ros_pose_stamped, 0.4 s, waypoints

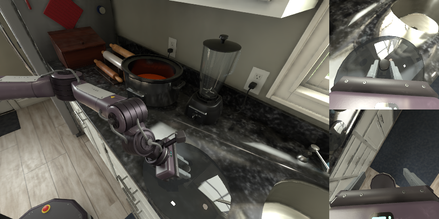R 286 -306 265, 42 9 -90, -15 -97 -17, 110. L 747 161 48, 67 7 -74, 9 -100 -1, 32. Camera 673 -79 516, -1 75 -66, 100 5 4
right_pose: {position: {x: 0.2862, y: -0.3055, z: 0.2650}, orientation: {x: -0.970, y: 0.094, z: -0.211, w: 0.068}}
right_gripper: {position: 0.1100}
left_pose: {position: {x: 0.7472, y: 0.1607, z: 0.0479}, orientation: {x: -0.933, y: -0.040, z: -0.357, w: 0.020}}
left_gripper: {position: 0.0317}

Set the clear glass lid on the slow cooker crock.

right_pose: {position: {x: 0.2858, y: -0.3060, z: 0.2664}, orientation: {x: -0.971, y: 0.094, z: -0.211, w: 0.069}}
left_pose: {position: {x: 0.7475, y: 0.1612, z: 0.0486}, orientation: {x: -0.933, y: -0.040, z: -0.357, w: 0.020}}
left_gripper: {position: 0.0000}
